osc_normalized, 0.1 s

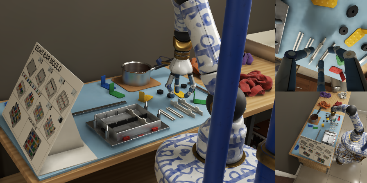R 430 -155 75, 0 -1 -100, 0 -100 1, 43, tips 0 -30 146, 26 15 147, -26 15 146. Base. Camera -595 789 701, 74 -53 -41, -57 -82 4

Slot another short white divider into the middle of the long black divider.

[0.008, -0.003, -0.046, 0.000, 0.000, 0.000, 0.46, 0.000, 0.026, 0.000, -0.021, -0.009, 0.000, 0.026, -0.013, 0.000, 0.000, 0.000, 0.000]
